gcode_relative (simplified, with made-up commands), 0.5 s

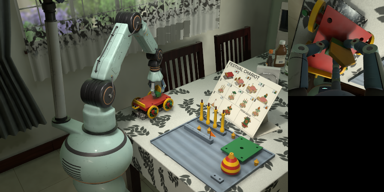R 506 50 108, -1 1 -100, -28 -96 0, 38, tips 0 -26 146, 24 14 146, -24 14 147. Base. Camera -853 -871 961, 71 53 -47, 57 -82 -6

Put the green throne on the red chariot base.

G91 G1 X0.1 Y0.1 Z-12.7 A0.0 B0.2 C0.2 S23.5
M100 (middle) 1.0 -0.1 -0.6
